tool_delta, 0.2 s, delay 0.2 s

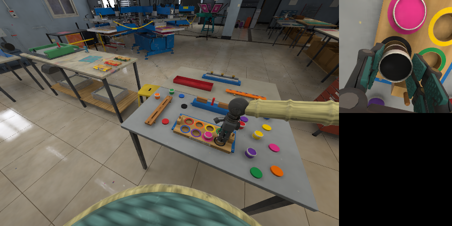R 324 592 425, -1 100 0, 43 0 90, 48. Base. Head 14 43. Camera 680, 0 69 73, 100 0 0

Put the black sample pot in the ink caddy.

R500498528500500500490 B500500500
